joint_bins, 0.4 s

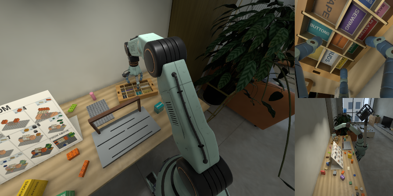R joints 10 36 70 1 67 4, 584 -100 1020, 0 0 -100, 97 -24 0, 92, tips 0 -54 147, 47 27 147, -47 27 147. Torso joints 281. Base. Head -34 49. Camera 37 166 1529, 55 -37 -75, -56 -83 0

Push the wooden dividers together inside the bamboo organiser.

128 129 128 128 127 129 165 128 128 128 128 128 128 128 128 128 128 128 128 128 128 128
